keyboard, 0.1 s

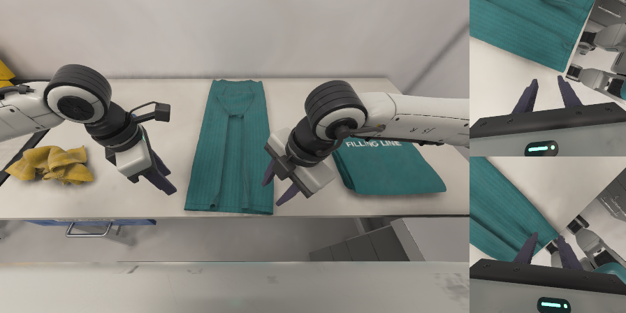R 101 406 180, -12 99 0, 53 6 -85, 50. L -176 396 205, 14 99 0, 47 -6 -88, 50. Base. Head 0 54. Camera 1289, 0 81 58, 100 0 0

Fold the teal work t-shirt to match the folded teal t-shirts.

R> a3 f4 e4 L> d10 f5 s1 i1 e4
